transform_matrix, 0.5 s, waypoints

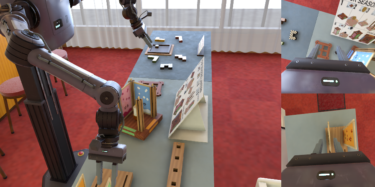R 540 -558 1021, 2 -45 -89, -100 -5 0, 36. L 473 321 1135, 49 12 -87, 24 -97 0, 58. Base. Camera 828 -1044 1694, -25 80 -54, 96 27 -6
right matrix: 0.045 -0.999 0.021 0.540 -0.891 -0.049 -0.452 -0.558 0.452 0.002 -0.892 1.021; gripper: 0.036
left matrix: 0.842 0.236 0.485 0.473 0.206 -0.972 0.116 0.321 0.499 0.002 -0.867 1.135; gripper: 0.058
base: 0.000 0.000 0.000

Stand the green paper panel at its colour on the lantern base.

right matrix: 0.048 -0.998 0.030 0.541 -0.891 -0.056 -0.450 -0.578 0.451 -0.005 -0.892 0.983
